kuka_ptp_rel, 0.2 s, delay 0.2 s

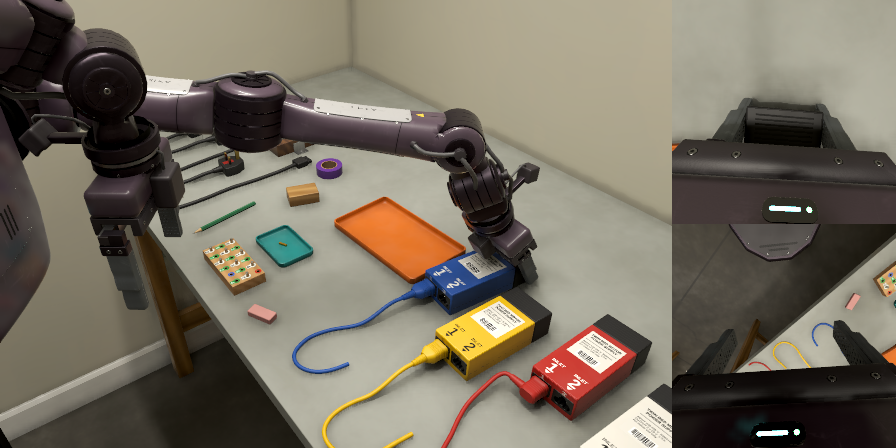R joints 151 12 -108 120 -51 49 -154, 307 22 267, 0 0 -100, 0 100 0, 110. L joints 80 13 -85 15 -56 -20 -61, 761 330 19, 39 26 -88, 54 -84 0, 70. Torso joints 672. Camera 561 -467 672, -9 81 -59, 100 8 -5

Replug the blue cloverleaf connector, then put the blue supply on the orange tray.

R: PTP_REL {A1 0.00, A2 -2.11, A3 -2.20, A4 -1.38, A5 1.37, A6 -2.52, A7 -0.45}
R: GRIP(88.0)
L: PTP_REL {A1 2.57, A2 2.83, A3 0.36, A4 6.34, A5 -4.16, A6 -1.83, A7 3.48}
L: GRIP(59.9)
SET_torso({t1 0.9})
